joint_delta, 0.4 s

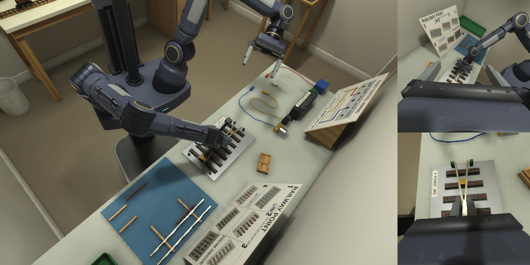R joints -17 82 27 74 -12 28 109, 417 257 52, -17 62 -77, 96 26 0, 12. L joints 24 3 -27 94 44 90 78, 378 378 406, 47 -71 -52, -74 -64 20, 110. Torso joints 576. Base. Camera 842 -231 1015, -44 34 -83, 52 85 7

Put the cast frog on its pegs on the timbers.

R502512498493499497494488 B500500500
